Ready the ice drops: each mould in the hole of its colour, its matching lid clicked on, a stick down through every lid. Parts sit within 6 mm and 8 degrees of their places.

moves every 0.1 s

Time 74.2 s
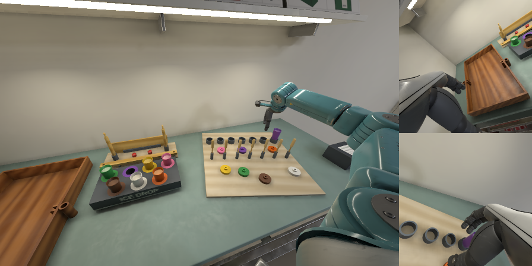C533 R591588405500600500541500591057t515510625i524582625m506583626e606544313 L379548224500600500562500421096t515512623i521394624m504394625e391544147 E462533

R550508524501505500500
R549511523500504500500
R544514521500503500500
R532518516501502499500
R519517510
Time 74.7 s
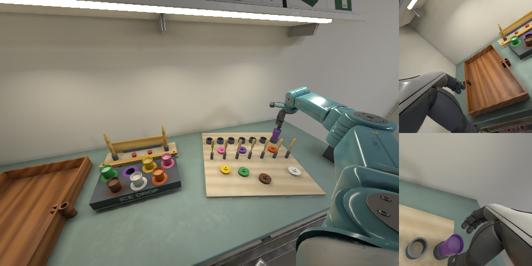C533 R612595415499600499546501589057t515510625i524582625m506583626e598546320 L379548224500600500562500421096t515512623i521394624m504394625e391544147 E462533

R508509505
hold
hold
hold
hold
R500501500
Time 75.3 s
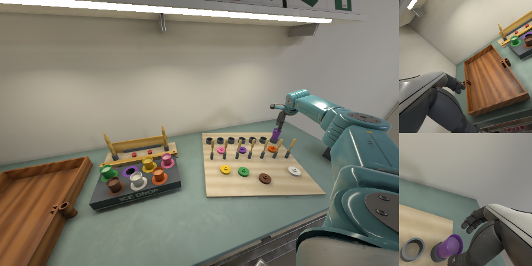C533 R614597416500600500546500589057t515510625i524582625m506583626e597547322 L379548224500600500562500421096t515512623i521394624m504394625e391544147 E462533

R499501500
hold
hold
hold
R501506500t500505500i500495500m500495500
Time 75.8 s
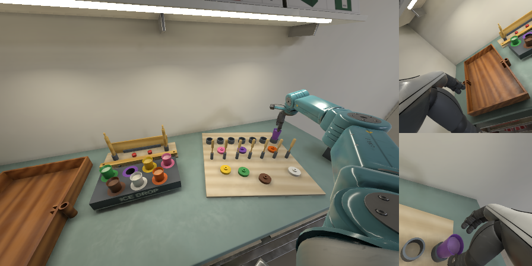C533 R614597416500600500546500589057t515510625i524582625m506582626e597547321 L379548224500600500562500421096t515512623i521394624m504394625e391544147 E462533

R501513500t500506500
R500516500i500495500m500495500
R500515500t500504500i500495500m500495500
R500513500t500504500i500495500m500495500
R500510500t500504500i500495500m500495500
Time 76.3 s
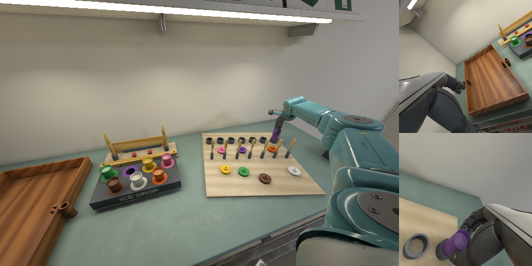C533 R614605416500600500546500589040t516518625i524574625m506574626e596549322 L379548224500600500562500421096t515512623i521394624m504394625e391544147 E462533

R501506500t500504500i500495500m500494500
Rt500504500i500495500m500494500
Rt499505500i500495500m500494500
Rt500501500i500499500m500499500
Rt500506499i500498500m500498499
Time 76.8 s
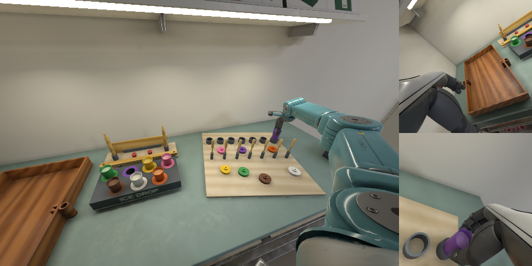C533 R614606416500600500546500589034t515520625i524569626m506569626e596550322 L379548224500600500562500421096t515512623i521394624m504394625e391544147 E462533

Rt501511498i499496499m500496498
Rt501515497i499494498m500493497
Rt501513497
R500500500t501515497i499493499m500492498
Ri499493499
